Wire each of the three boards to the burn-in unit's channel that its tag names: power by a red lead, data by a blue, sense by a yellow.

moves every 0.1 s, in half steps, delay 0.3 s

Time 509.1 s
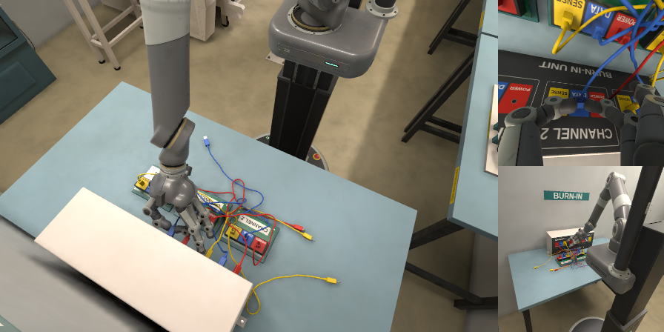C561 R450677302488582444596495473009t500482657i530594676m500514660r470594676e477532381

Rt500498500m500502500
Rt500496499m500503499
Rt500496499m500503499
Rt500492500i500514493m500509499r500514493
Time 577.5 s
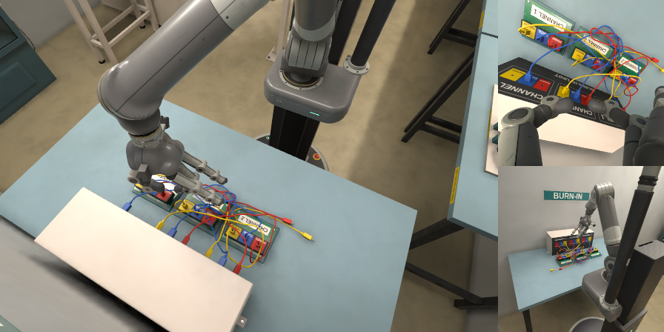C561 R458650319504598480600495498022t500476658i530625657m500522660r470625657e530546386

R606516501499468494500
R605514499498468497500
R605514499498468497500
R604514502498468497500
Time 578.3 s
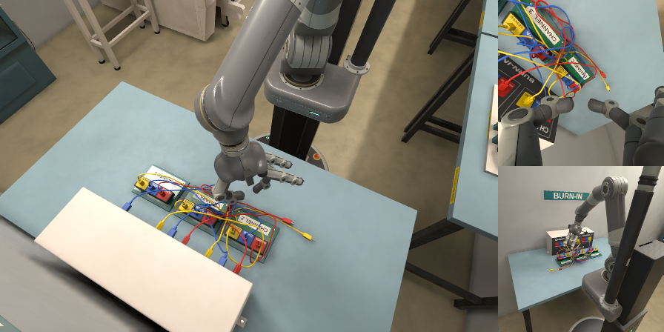C561 R505657319517597482589493545022t500476658i530625657m500522660r470625657e540538402

R567544499498450513500
R556556499504450514500
R541574498508460514500
R527590498510474513500
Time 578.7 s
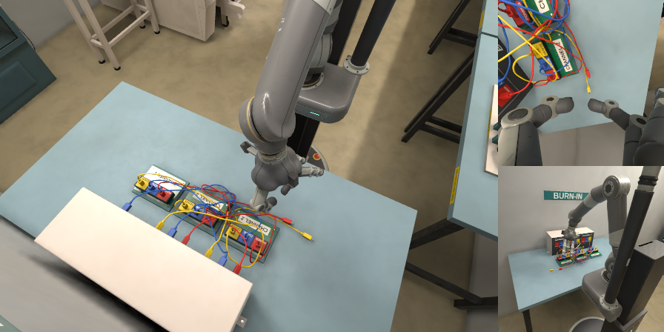C561 R523664319516598486566500575022t500476658i530625657m500522660r470625657e543538402

R514588501507486508500
R504578502
R498556501
R500536500
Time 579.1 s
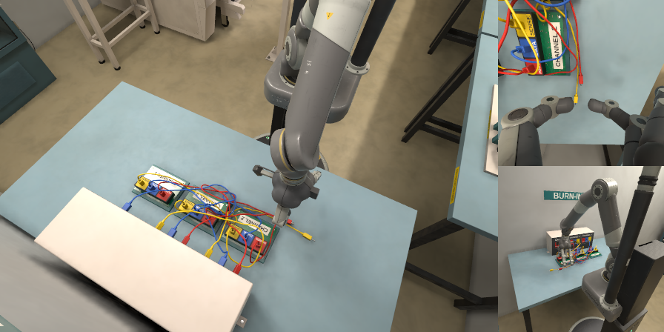C561 R530684319509599496547499588022t500476658i530625657m500522660r470625657e547544388

R500516500
hold
hold
R500500500
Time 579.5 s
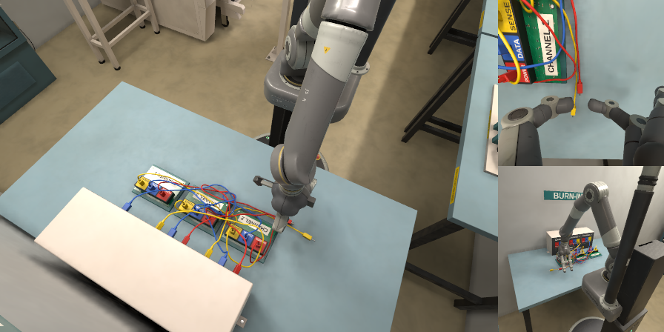C561 R530691319509599496548499588022t500476658i530625657m500522660r470625657e547547381

hold
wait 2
R502510499496494486500
R503520498494488471500
R498526497494486459500e426524463
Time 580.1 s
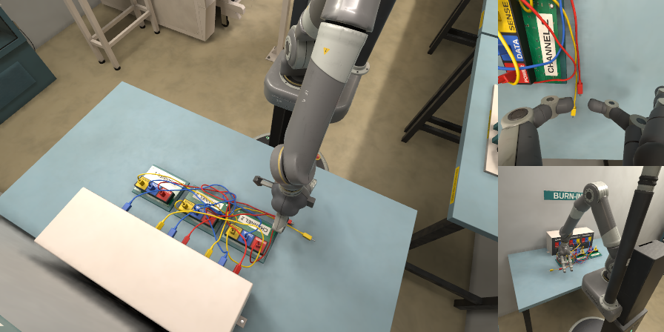C561 R530691319509599495548500588022t500476658i530625657m500522660r470625657e547547381

R498528497490484452500e426538451
R501532497488484453500e428546448
R500538496489488462500e430552451
R499538498492492475500
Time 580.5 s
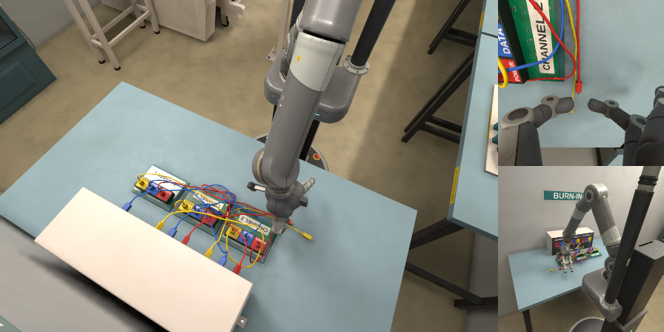C561 R531697319537593493537492593022t500476658i530625657m500522660r470625657e533552374

R500534500
R502522503
R501508506498498501500
R501502513500496500500
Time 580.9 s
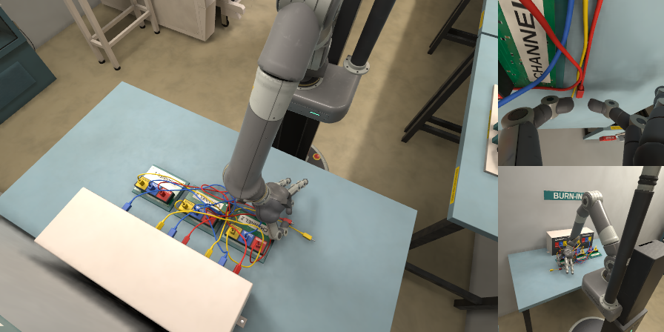C561 R531704318554584491529491595022t500476658i530625657m500522660r470625657e523561365

R504500519500494500500
R506500522500492500500
R507500526500492500500
R505500527500490500500
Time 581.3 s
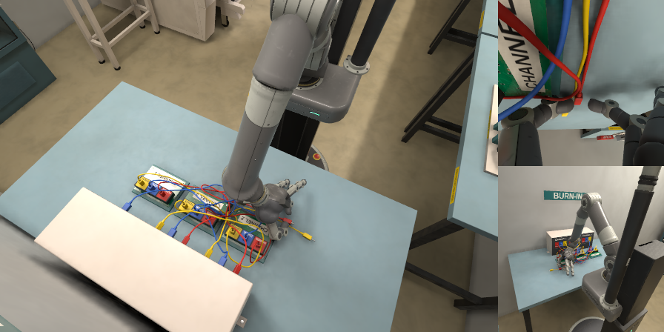C561 R532706321554584492526492596022t500476658i530625657m500522660r470625657e522561365

R505498527500488500500
R505500527500486500500
R505500527500486500500
R504500526500486500500
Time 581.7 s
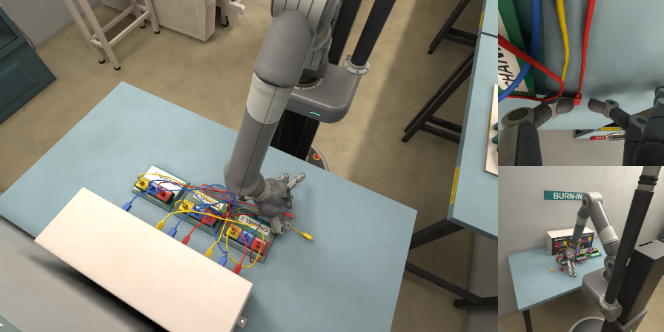C561 R533706326555584496520492598022t500476658i530625657m500522660r470625657e523560366

R502500522502488499500
R502504515502492499500
R502508508
R503510501501498502500
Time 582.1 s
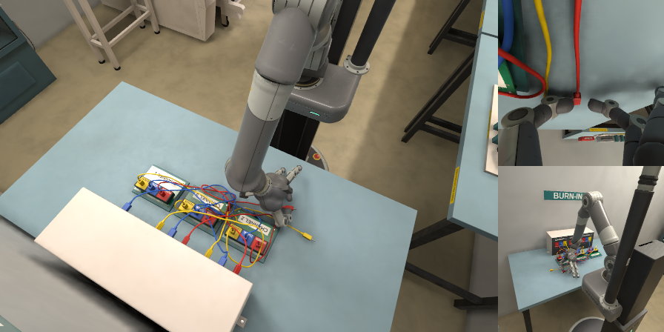C561 R534705332555584502509492599022t500476658i530625657m500522660r470625657e523560367

R502508496
R501506497500500500500
hold
Rt500498502
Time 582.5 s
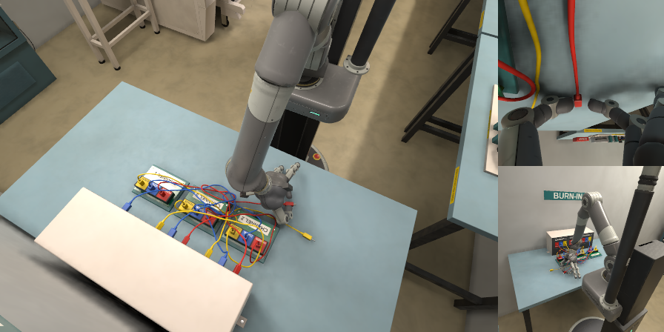C561 R534707333554584503507492599021t500477657i530625657m500522660r470625657e523561366

Ri500499501
Rt500497503
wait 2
R498504497500494500500t500496503
R494506494500488500500t500502502m500496500
R494506494502490499500t500503501m500495500
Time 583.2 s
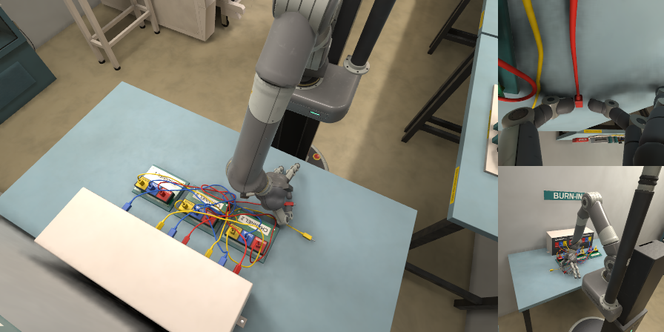C561 R535707333555584503507492599021t500477657i530625656m500522660r470625657e523561366

Rt500503501m500495500
Rt500503501m500495500
Rm500495500
Rt500502501m500495500
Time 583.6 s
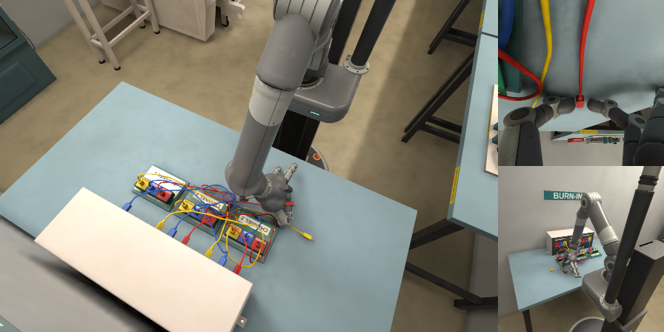C561 R534707332554584507500492600015t500480657i530625656m500518660r470625657e523562364

Rt500498501m500498499r500499501
Rt500500499i500494505m500496497r500495504
Ri500493506r500493506
Rt500502500i500493506m500495498r500493506
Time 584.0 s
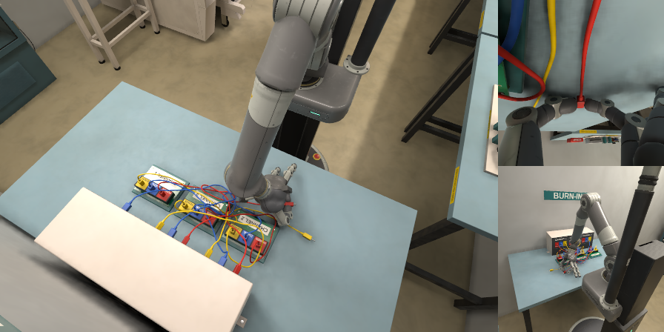C561 R534707332554584507500492600010t500482657i530625656m500515661r470625657e523562364

R500502500i500493506r500492506
R502496499i500493506r500492506
R502490499i500492506r500492506
R502486499t500503499i500492506m500495498r500492505
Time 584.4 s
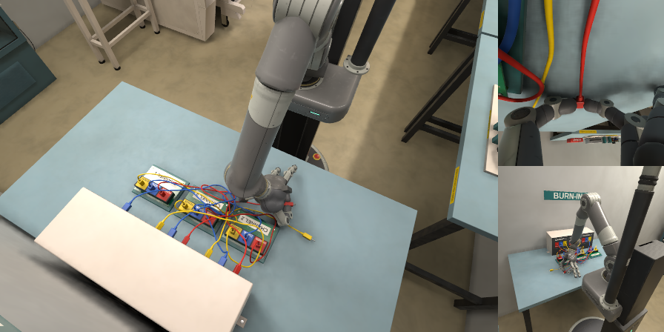C561 R533707332554584508500491600009t500481657i530623658m500514660r470617663e523562364

R500484500i500492506r500492505
R500484500i500492505m500497498r500496502
R500488500i500492505m500497499
R500494500i500496503r500502499
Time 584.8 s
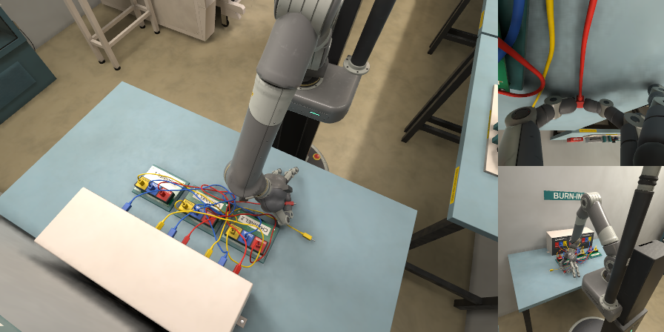C561 R534704332554584507500491600009t500481657i530614665m500513660r470607670e524560366

Ri500500501r500503498
Rt500502499i500502499r500503498
hold
R500496500i500503498m500495497r500502499
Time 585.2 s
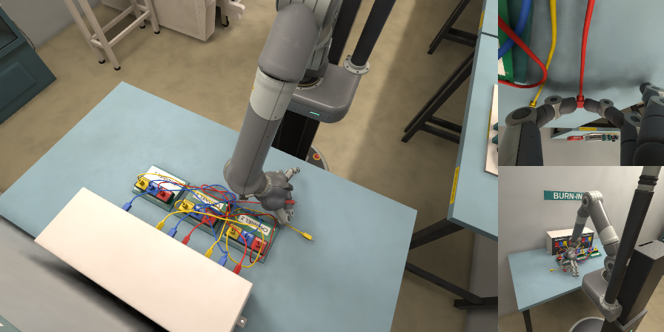C561 R534703332554584507500491600009t500482657i530608669m500514661r470607670e524559367

R500484500t500504498i500499500m500493496r500499501
R501468502t500505498i500495503m500491495r500493504
R501444502
R498426501t500505498i500492505r500493504
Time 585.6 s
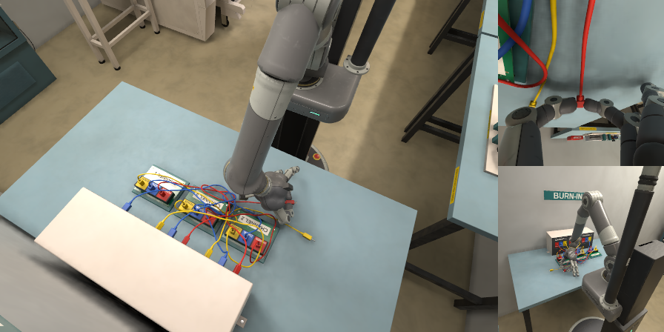C561 R534702332555584507500491600009t500482657i530611668m500514660r470609668e525558368

R490414503499504498500t500506497i500493504m500491495r500493504
R485408509498508497500t500507497i500494503m500489494r500493503
R474418516499522491500t500508496m500487493r500495502
R464432522499534487500t500509496i500497501m500485492r500497501
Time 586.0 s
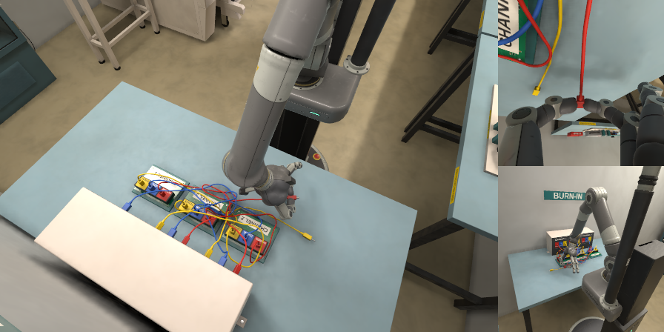C561 R534688333554584506501492600008t500482657i530603672m500513660r470602673e528550379

R456448524499542482500t500510495i500496501m500483491r500499501
R454460528501546478500t500511494m500482489
R448470529502546476500i500498501
R443474533502544476500r500499500
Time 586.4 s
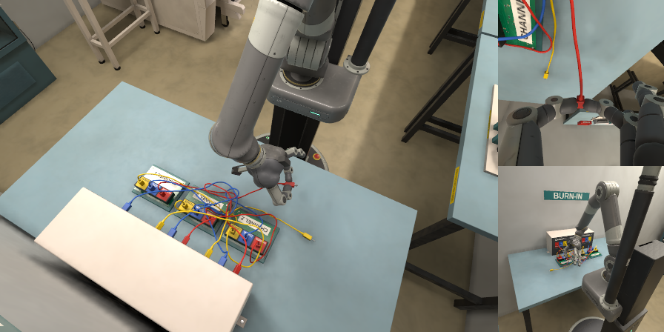C561 R527671336560580493520493598007t500483657i530598675m500513660r470596676e527542393

R436480537503540475500
R432482539506536475500
R427484535507532477500
R426484533505530478500
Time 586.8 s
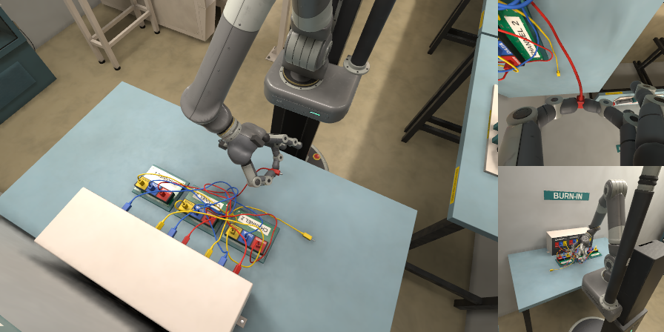C561 R514663344568567470554484583007t500483657i530595676m500513660r470595676e521542399

R425484527507530477500
R422482517507530477500
R421484506509530476500
R422484498509530476500
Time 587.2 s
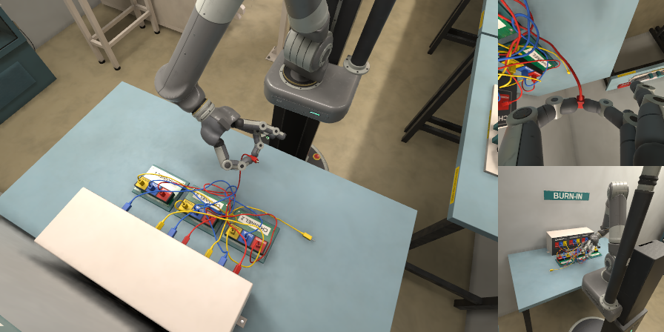C561 R497659351569557456568469566007t500483657i530595676m500513660r470595676e511545399

R423484488509528476500
R423484481509528476500
R424484471510526478500
R424484464510524478500
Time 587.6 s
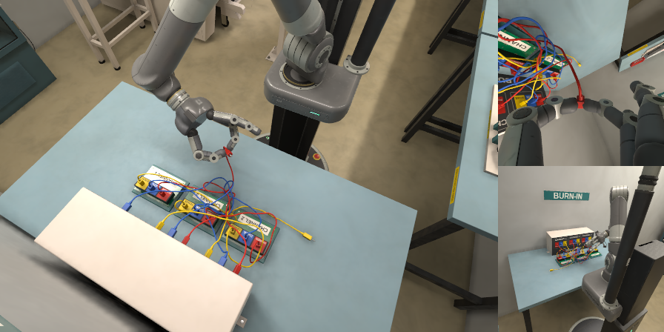C561 R479655350568548444574451547007t500483657i530595676m500513660r470595676e500550399

R424486460509524480500
R424486460509524480500
R425484461509524480500
R425486461511526479500
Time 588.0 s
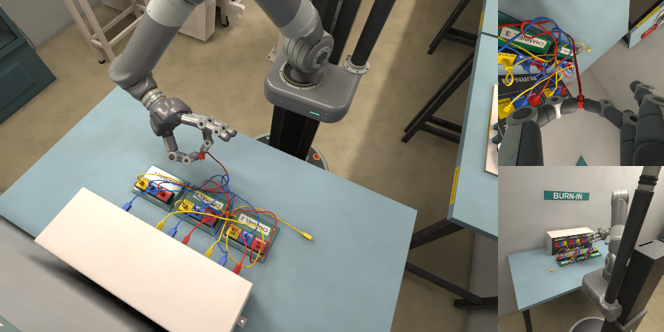C561 R464652344565542436571437531007t500483657i530595676m500513660r470595676e490556399

R429490461512528477500
R433496463512530474500
R439504465515532470500
R444514466514534468500
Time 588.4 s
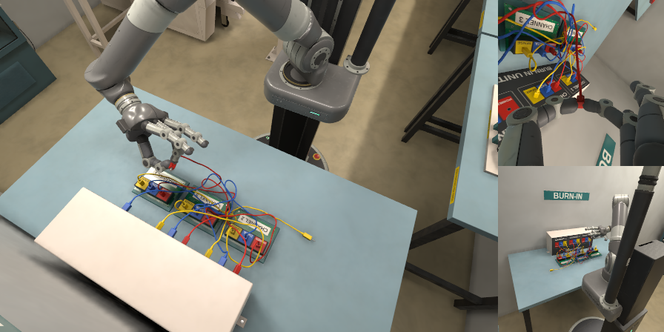C561 R445649334558537427563423510007t500483657i530595676m500513660r470595676e482562399

R450532465511530472500
R456548466509524476500
R468558470506516487500
R485560479
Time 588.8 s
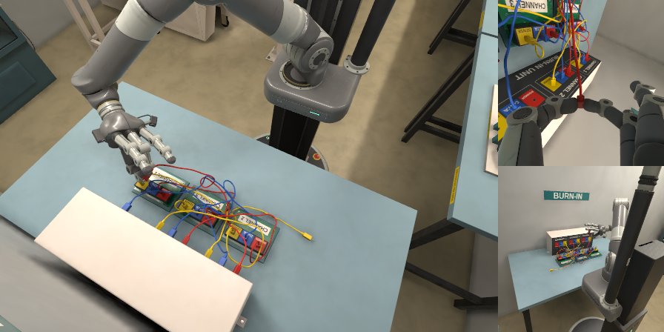C561 R434651327549534420545411490007t500483657i530595676m500513660r470595676e476569398

R495548484500502500500
R497532490t500509495i500499500m500484492r500499500
R496514498t500506497i500498501m500490495r500498501
R500504500t500505498r500499501
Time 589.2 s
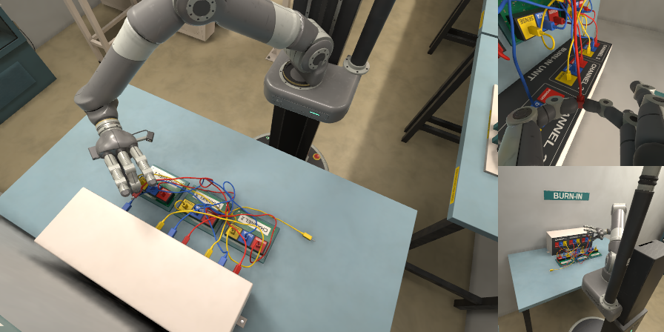C561 R428663321545532417536408484007t500483657i530595676m500513660r470595676e470578395

Rm500490495
Ri500501500r500501500
hold
hold
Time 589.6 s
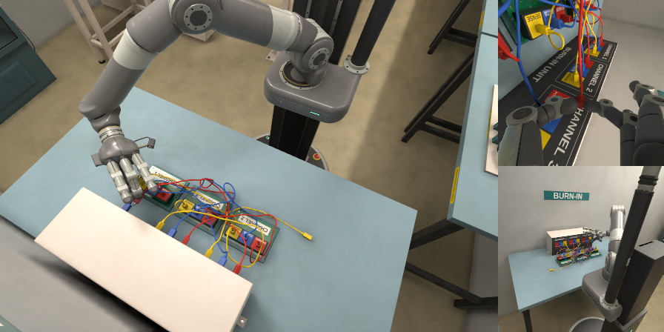C561 R427666320544532416536408484007t500483657i530594677m500513660r470594677e470579395

R499512498t500508496i500501499m500486492r500502499
R500526496t500509495m500484491r500501499
R499536494501498502500e492524484
R499542494t500511494m500481488
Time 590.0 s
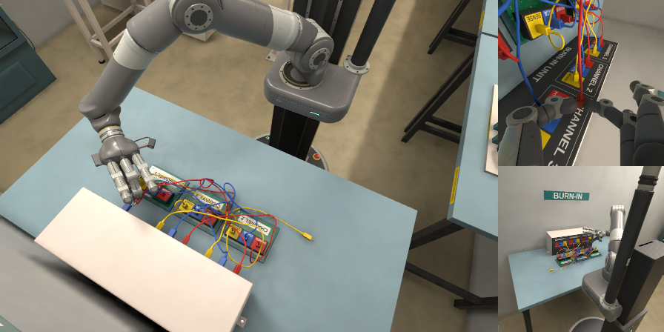C561 R427667320544532416536408484007t500483657i530595676m500513660r470595676e469580394

R499542491502498499500t500512493m500477486
R495538489502498499500t500514492i500499500m500474484
R492526484t500515491m500471481
R491512482t500517489m500469478
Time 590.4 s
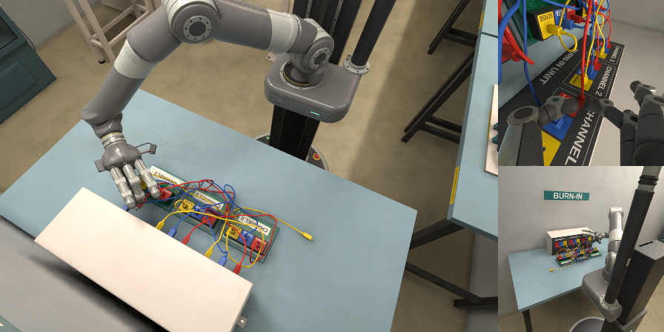C561 R427674319545534417538409483006t500484657i530595676m500514660r470595676e468585391

R492504486t500518488m500468477r500499500
R493500488
R492500486
R493500488
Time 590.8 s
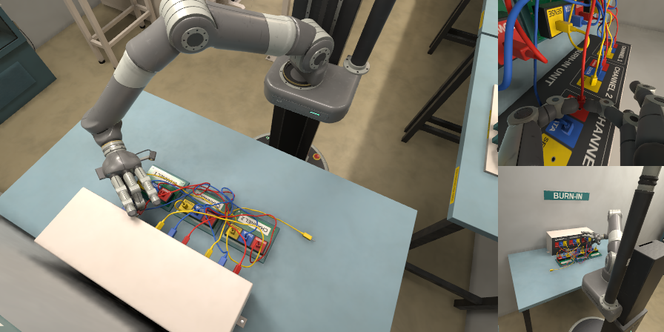C561 R425677316545534418538409483006t500484657i530594676m500514660r470595676e466589390

R495500491
hold
hold
R495500489
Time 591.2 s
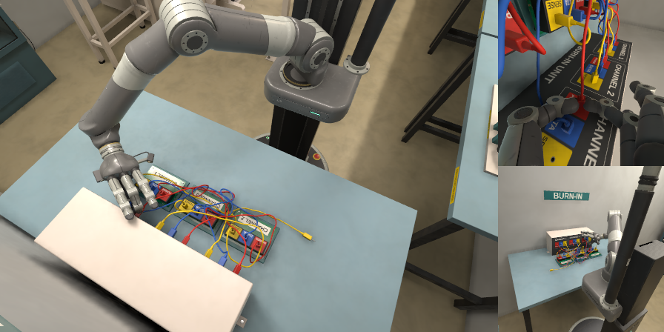C561 R425677314545534418538409483006t500484657i530594676m500514660r470594676e466590389

R495500484
R494502483
R493502481
R495502480
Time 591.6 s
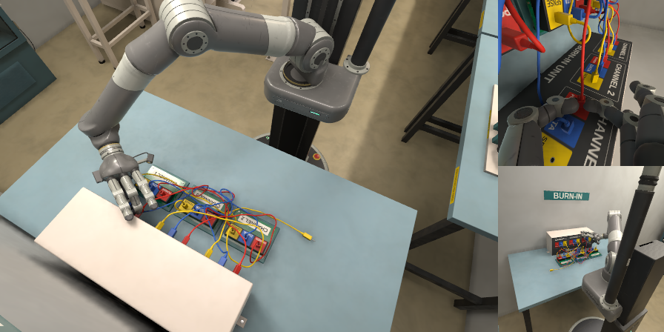C561 R424677314545534418538409483006t500484657i530594676m500514660r470594676e466590389

hold
R495502484
hold
hold
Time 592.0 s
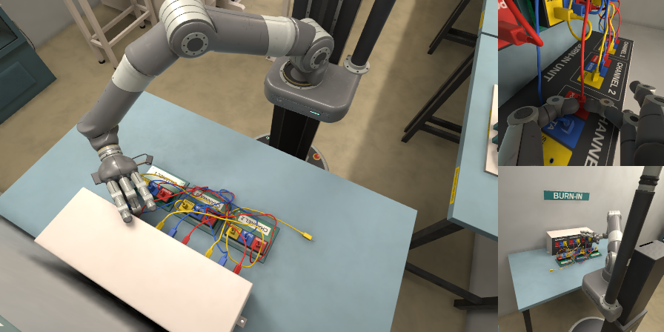C561 R424678313545534418538409483006t500485657i530594676m500514660r470594676e466591389

R496502482
R495502480
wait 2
R497500490
R500500500t500518489i500501500r500501500
R501500502t500512492i500508497m500476484r500508497
Rt500501498i500520489m500493494r500519490
Rt500493501i500522487m500506499r500523486
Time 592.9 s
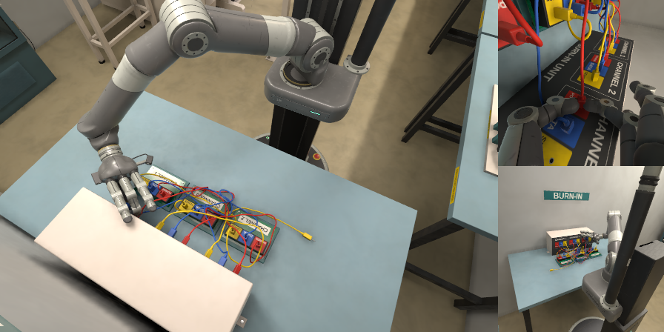C561 R424677313545534417538409483006t500485657i530594676m500514660r470594676e466590389

Rt500492502i500519487m500508500r500519487
Rt500492501i500514489m500508500r500514489
Rm500505501r500509493
Rt500495501m500501500
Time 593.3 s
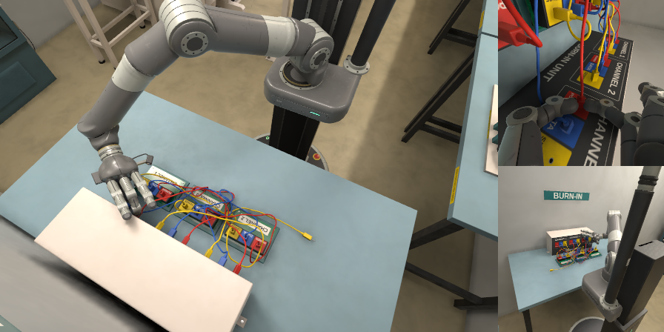C561 R424677313545534418538409483011t500482657i530614666m500516659r470613666e466590389

R501502502t500495501m500501500
R506500513m500500501
R510498524t500496501m500500501
R513492537t500497501m500499500
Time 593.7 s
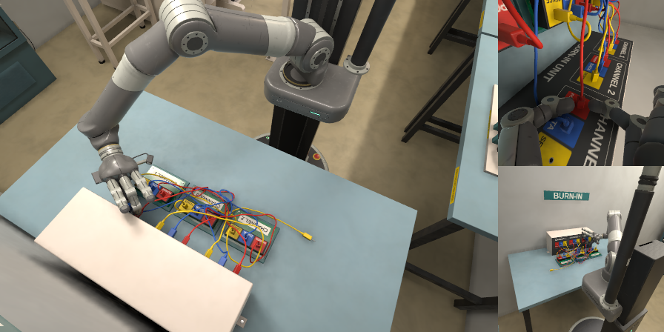C561 R424677313545534418538409483022t500477657i530624657m500522660r470625656e466590389

R511484545t500501500m500500499
R503466540t500503500
R496454528
R494448518
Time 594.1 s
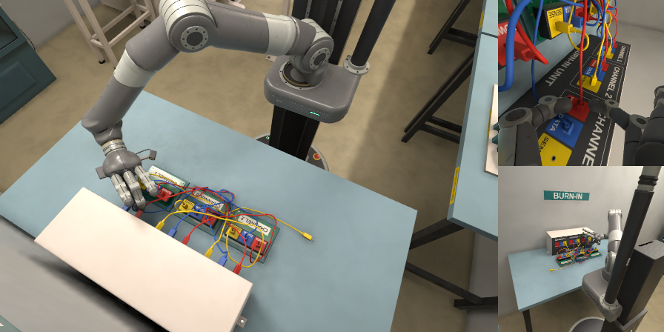C561 R426676319545534418538409483026t500473658i530624657m500522661r470625657e467585392

R494448513
R496452509
R497462507
R499480503
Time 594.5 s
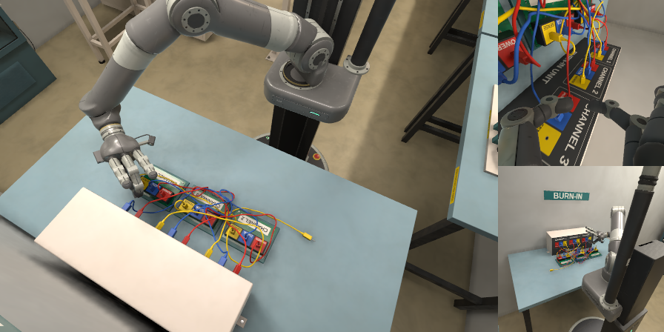C561 R426666325545534418538409483023t500476658i530624657m500522660r470625657e469578397

R499494503
hold
R500500500
R502498499
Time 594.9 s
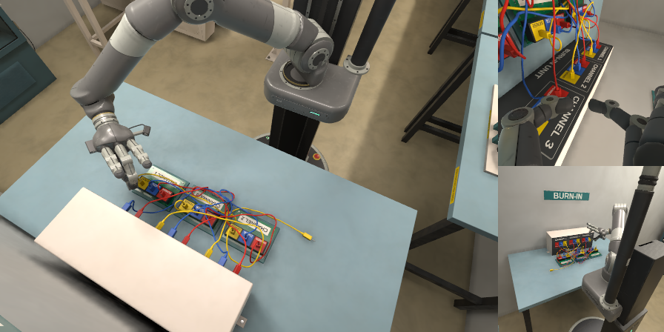C561 R425659326545534418538409483023t500476658i530624657m500522660r470625657e471576398

R501484497506500506500
R499472494513500513500
R500472488524498528500
R502482485534496538500
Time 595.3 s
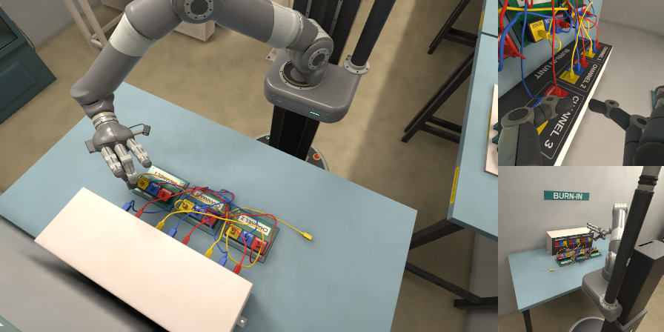C561 R425657326544538419540411480023t500476658i530624657m500522660r470625657e472574398

R501484478542494542500
R502486476546492545500e589462439
R500488472549490545500
R498492471550488544500
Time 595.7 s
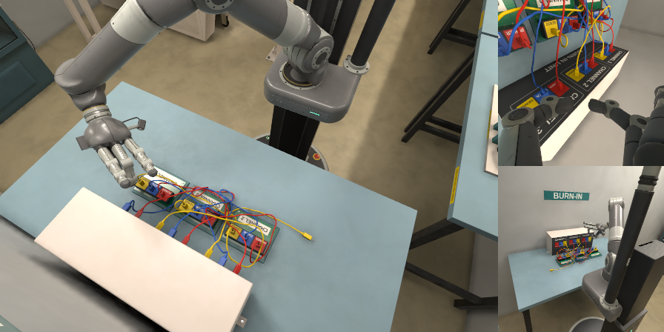C561 R425654323535564431560429464023t500476658i530624657m500522660r470625657e486564390

R499494475549488543500
R500496477547488539500
R500498481542488531500
R502500487535490523500
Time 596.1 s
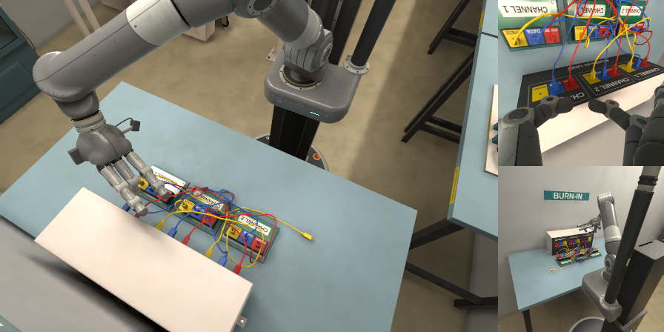C561 R424653318510594466583473451023t500476658i530624657m500522660r470625657e504560377

R500504493525494518500
R501506495513496511500
R501504497508498505500
hold
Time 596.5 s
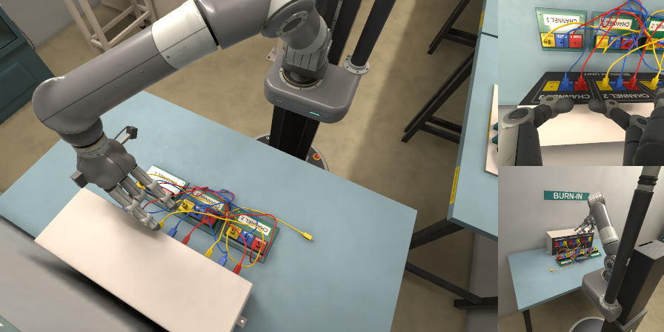C561 R424653316497599487588496453023t500476658i530624657m500522660r470625657e513563367

hold
hold
hold
R501474502
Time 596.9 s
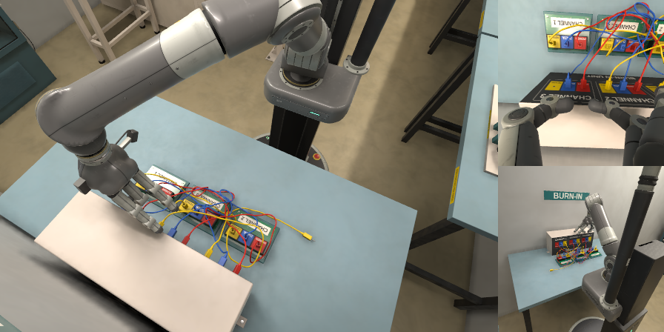C561 R424653316495599491589500454023t500476658i530624657m500522660r470625657e514564366

R507446500500498500500
R531442497500484500500
R556460496502466499500
R576484494504454500500
R585502493503452501500
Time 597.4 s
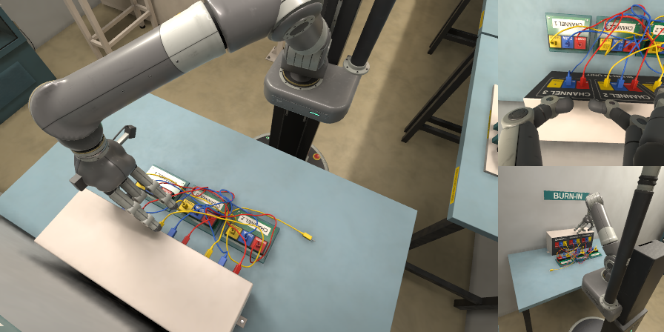C561 R425646316495599490590500456023t500476658i530624657m500522660r470625657e516561369

R595518491502458499500
R603526492502466499500
R610530492502472499500
R611530491502476499500
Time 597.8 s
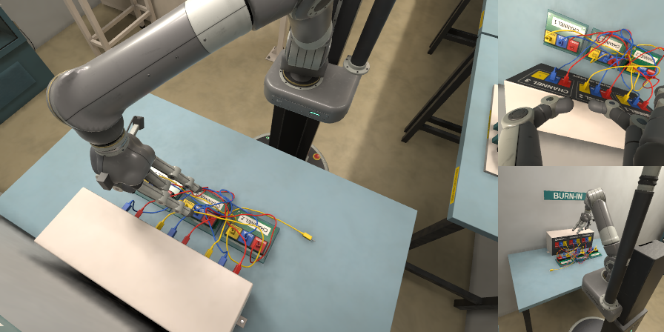C561 R445644314499600491600501491023t500476658i530624657m500522660r470625657e526553374

R611532491502478499500
R611532491501478497500e536478532
R614532492501478497500e530480531
R612530493502478499500
